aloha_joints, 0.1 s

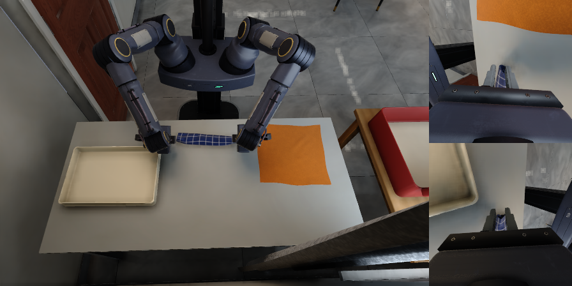R joints 5 62 13 78 -27 78 -66, 442 -156 52, -53 -1 -85, -85 -1 53, 20. L joints 7 60 14 83 -28 75 -64, 430 162 54, -52 -1 -86, 86 2 -52, 20. Torso joints 517. Base. Camera 975 48 986, -48 0 -88, -2 100 1
[0.125, 1.043, 0.241, 1.447, -0.480, 1.307, -1.111, 0.18, 0.095, 1.088, 0.225, 1.365, -0.469, 1.360, -1.154, 0.18, 0.517, 0.000, 0.000, 0.000]

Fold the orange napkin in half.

[0.067, 0.878, 0.242, 1.721, -0.549, 1.037, -0.976, 0.40, 0.091, 0.901, 0.223, 1.651, -0.534, 1.092, -1.070, 0.40, 0.517, 0.000, 0.000, 0.000]
